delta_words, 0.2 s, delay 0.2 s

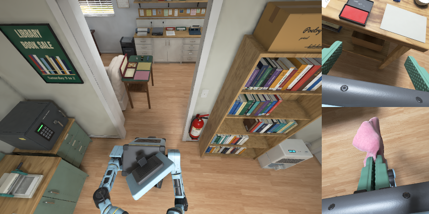R -201 1199 -77, -11 99 -7, -99 -11 5, 3. L 42 1243 -186, 5 66 -75, -100 1 -6, 108. Base. Camera 1430, -2 77 64, 100 2 0

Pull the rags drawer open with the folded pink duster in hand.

R right 0 tipaway 0 close 3 L right 0 tipaway 0 B520491353
